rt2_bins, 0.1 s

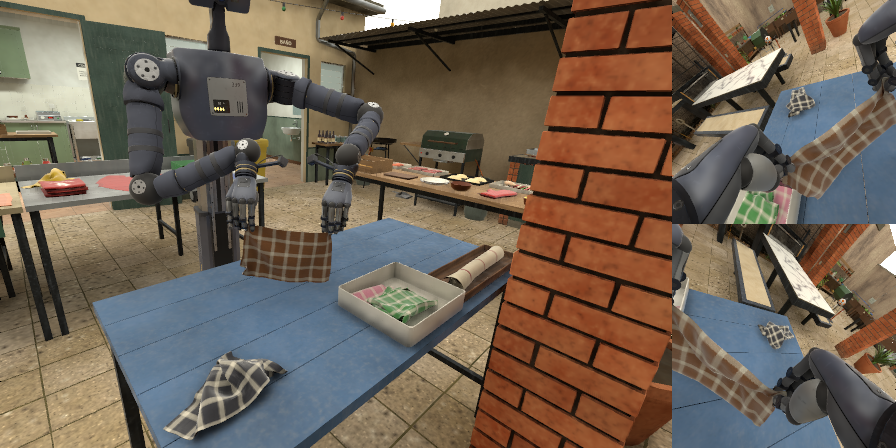R 427 -58 213, 5 -1 -100, 86 -50 5, 0, tips 15 37 124, 22 48 125, 4 45 124, -12 47 122, -27 86 110. L 540 119 214, -4 -11 -99, -72 70 -5, 0, tips 12 -51 121, 21 -46 124, 1 -50 126, -13 -47 122, -27 -49 109. Base. Camera 1278 -371 529, -77 55 -32, 56 82 4

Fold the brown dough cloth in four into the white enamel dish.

0 135 126 129 128 128 129 255 128 128 128 128 128 128 128 128 128 128 128 128 128 128 128 134 127 129 129 128 130 255 128 128 128 128 128 128 128 128 128 128 128 128 128 128 128 128 128 128
